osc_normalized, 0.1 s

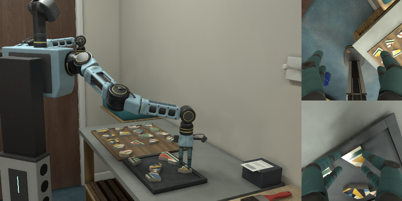R 52 -741 52, 0 0 -100, -98 -22 0, 42, tips 19 -29 131, 19 29 131, -19 29 131, -19 -29 131. L 511 54 327, 0 0 -100, 0 -100 0, 112, tips 19 66 131, 19 -66 131, -19 -66 131, -19 66 131. Base. Camera -1296 -1050 636, 92 32 -22, 34 -94 2

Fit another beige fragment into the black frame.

[0.147, 0.069, 0.004, 0.000, 0.002, -0.134, 0.27, 0.000, 0.000, 0.000, 0.000, 0.000, 0.000, 0.000, 0.000, 0.000, 0.000, 0.000, 0.000, 0.000, 0.000, 0.000, 0.000, 0.000, 0.000, -1.00, 0.000, 0.000, 0.000, 0.000, 0.000, 0.000, 0.000, 0.000, 0.000, 0.000, 0.000, 0.000, 0.000, 0.000, 0.000]
